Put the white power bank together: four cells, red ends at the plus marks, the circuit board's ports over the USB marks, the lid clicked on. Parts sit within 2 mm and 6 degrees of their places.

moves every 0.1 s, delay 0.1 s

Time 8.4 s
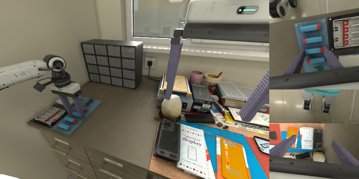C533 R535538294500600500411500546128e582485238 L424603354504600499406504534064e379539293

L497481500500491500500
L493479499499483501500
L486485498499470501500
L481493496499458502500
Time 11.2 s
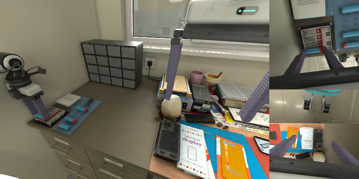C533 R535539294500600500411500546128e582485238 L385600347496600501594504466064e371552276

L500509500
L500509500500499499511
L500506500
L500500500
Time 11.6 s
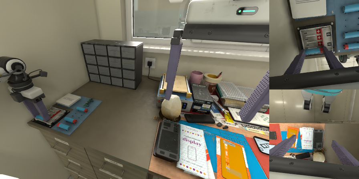C533 R535539294500600500411500546128e582485238 L385603347496600501594504467064e370552275

L500499500500500500500
hold
hold
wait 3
L500495500
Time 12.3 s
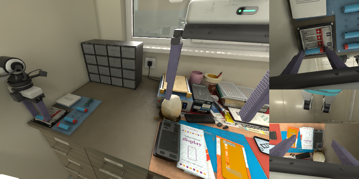C533 R535539294500600500411500546128e582485238 L385603347496600501594504467075e371552275

L501489499500502500507
L505485498499513500500
L509485497499525500500
L513491495498536500500
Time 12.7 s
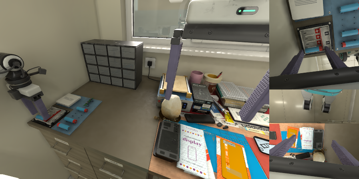C533 R535539294500600500411500546128e582485238 L386598347497600501591504460075e371551276

L516497494498544499500e500500500
L517499494498547499500e500503499
L517500494499547499500e500503499
L517500494499547499500
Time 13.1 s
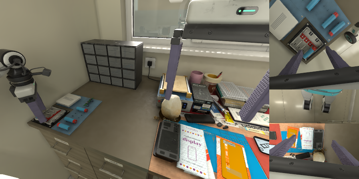C533 R535539294500600500411500546128e582485238 L392596344498600501551502414082e371551276

L517500494498547499500
L517500494499547499500
L517500494499547499500e501502502
L517500493499547499500
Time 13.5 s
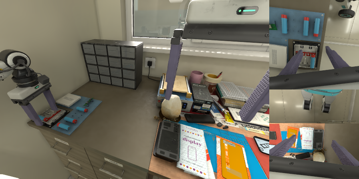C533 R535539294500600500411500546128e582485238 L400596342499600500482500402082e371550276

L517500494499547498500
L517501494500547498500
L517500494500547498500
L517500493500547499500e501500503
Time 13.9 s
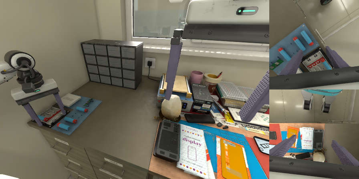C533 R535539294500600500411500546128e582485238 L407596339501600500422501437082e371550277

L517500494501547499500e501501503
L516501494501546498500e501501502
L515503494500542498500
L511505496500530499500
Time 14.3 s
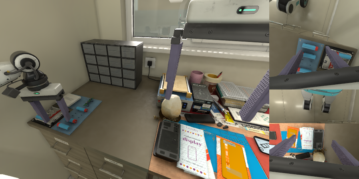C533 R535538294500600500411500546128e582485238 L414596336503600499400503503082e371550278

L506507498501517499500
L502505500501507499500
L500502500
hold
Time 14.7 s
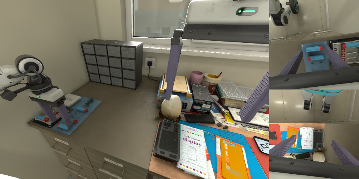C533 R535539294500600500411500546128e582485238 L418599335504600499406504533082e371550278

hold
L500504500
L500509500
L500511500
L500510500499500500477
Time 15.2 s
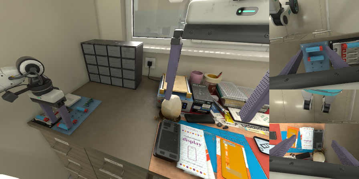C533 R535539294500600500411500546128e582485238 L418601335504600499406504533082e371550277

L501506500
L500503500500500500500
L500501500
hold
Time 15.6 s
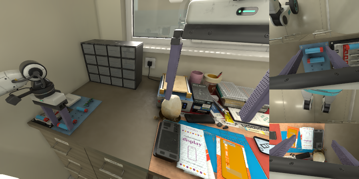C533 R535539294500600500411500546128e582485238 L418604335504600498406504533082e371550277

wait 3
L500500500500500500493
hold
L500500500500500500504
hold
L500497500
L500491500
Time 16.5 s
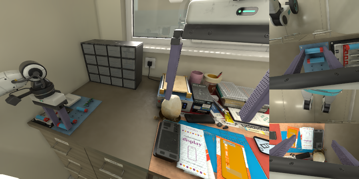C533 R535539294500600500411500546128e582485238 L418604335504600498406504533064e371550277

L499484501500496500500
L496479502500488501500
L491482505499476501500
L487489507499462501500e501502502
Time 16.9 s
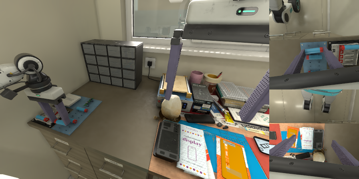C533 R535539294500600500411500546128e582485238 L417596336503600499402504521064e371549278

L484496508499454502500e500503500
L483499509499452502500e500501500
L484500509499452502500e501500502
L484500509500452502500
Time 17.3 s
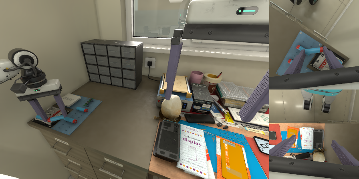C533 R535539294500600500411500546128e582485238 L410595339502600499411501454064e371549278

L483500509500452502500
L483500509501452501500
L484500510501452501500
L484500510501452501500e501501502
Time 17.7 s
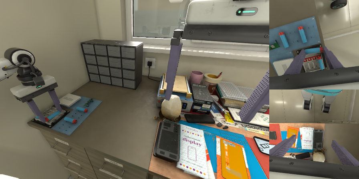C533 R535539294500600500411500546128e582485238 L402595343500600500464500407064e371549279

L484500509501452501500e501502502
L483500509501452501500e501500503
L483500509501452502500e501498503
L484500509502452502500e501498503
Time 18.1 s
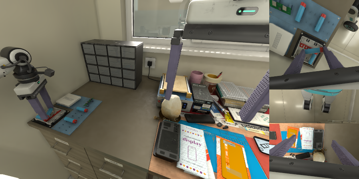C533 R535539294500600500411500546128e583485238 L395595347499600500535500406064e372549279

L484500509502452501500e500499500
L484502509502454501500e501500502
L487504507502462501500e500500500
L492505504502476501500
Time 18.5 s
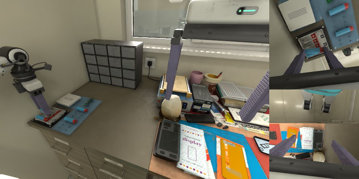C533 R535539294500600500411500546128e582485238 L388595351497600501587503451064e372548281

L496505502501488500500
L498503501500495500500
hold
hold
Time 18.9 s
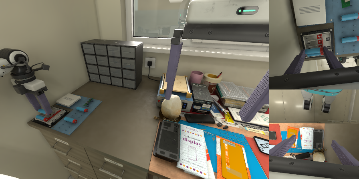C533 R535539294500600500411500546128e582485238 L387597352496600501594504467064e372548280

hold
L501505500
L501511500
L500513500
L500511500
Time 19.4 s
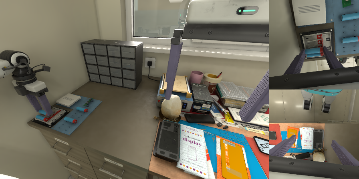C533 R535539294500600500411500546128e582485238 L387599352496600501594504467064e372548280

L500509500
L500509500500500500511
L500506500
L500500500
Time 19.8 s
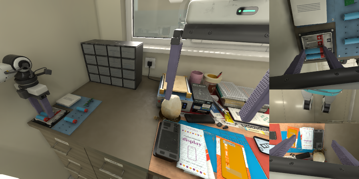C533 R535539294500600500411500546128e582485238 L387603352496600501594504467064e372548280

hold
L500499500
hold
hold
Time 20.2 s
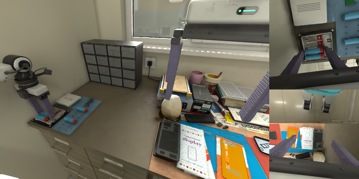C533 R535539294500600500411500546128e582485238 L387603352496600501594504467075e372548279

hold
hold
L500495500
L502490499500500500507
L508486498
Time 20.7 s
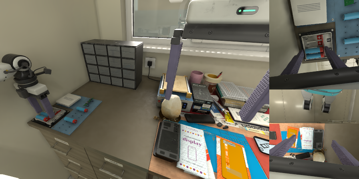C533 R535539294500600500411500546128e582485238 L387601352496600501594504467075e372548280

L517485497
L530490494
L542496491
L548499489
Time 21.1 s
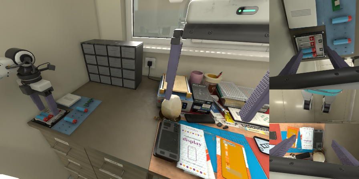C533 R535539294500600500411500546128e582485238 L397596350496600502594505467082e372547281

L549500489
L543502490
L535504492
L523505495
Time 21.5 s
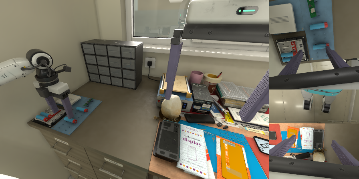C533 R535539294500600500411500546128e582485238 L416597346495600502594505467082e374544285

L512506497
L505504499
L502502500500500499500
L500500500
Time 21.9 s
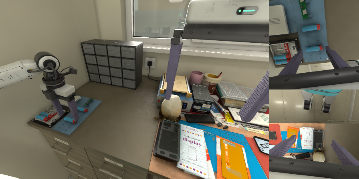C533 R535539294500600500411500546128e582485238 L421598344496600501594504467082e375543288

hold
hold
hold
L500505500
L500509500
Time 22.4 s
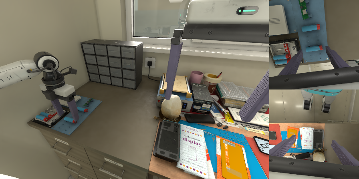C533 R535539294500600500411500546128e582485238 L421598344496600501594504467082e375543287

L500511500
L500511500500500500477
L500507500
L500503500
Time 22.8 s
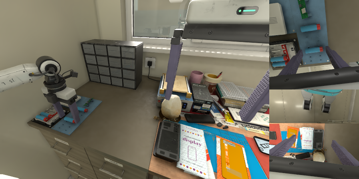C533 R535539294500600500411500546128e582485238 L421603345496600501594504467082e375543287

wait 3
L500500500500500500493
hold
L500500500500500500504
hold
L500499500
L500495500
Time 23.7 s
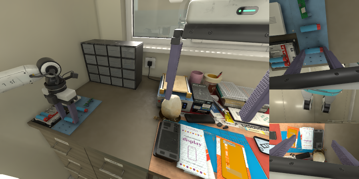C533 R535539294500600500411500546128e582485238 L421603345496600501594504467064e375543287

L500489501
L496483502
L489479504
L475484510
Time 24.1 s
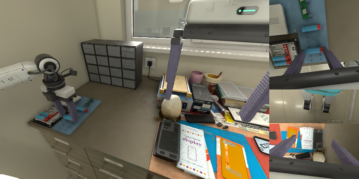C533 R535539294500600500411500546128e582485238 L420599345496600502594504467064e375543287

L462492515
L453498518
L450500519
L456501517
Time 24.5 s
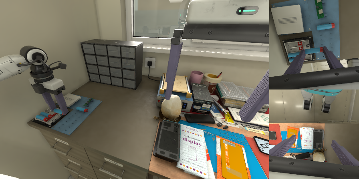C533 R535539294500600500411500546128e582485238 L406595351497600501594503467064e374544285

L464502515
L476505510
L487506505
L495504502
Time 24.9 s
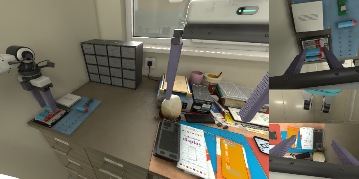C533 R535539294500600500411500546128e582485238 L390596357497600501594503467064e374543285

hold
hold
hold
L500506500
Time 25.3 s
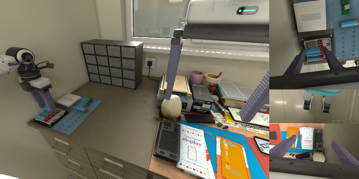C533 R535539294500600500411500546128e582485238 L389597357496600502594504467064e374543285

L500511500
L500512499
L500511500
L500510500
